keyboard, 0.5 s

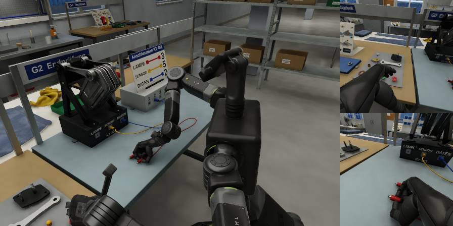R -145 760 848, -28 87 -41, -83 0 56, 3, tips 17 32 106, 18 58 108, 6 43 74, -10 40 66, -22 39 59. L -226 586 474, 9 76 64, 99 0 -14, 96, tips 15 12 123, 21 -106 124, 4 -106 125, -13 -107 122, -28 -104 102. Base. Camera 757, 0 50 87, 100 0 0

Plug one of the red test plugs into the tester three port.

R> x3 thumb 0 6 -3 index 1 -6 -3 middle 0 0 -4 ring 0 -1 -4 little 1 0 -4
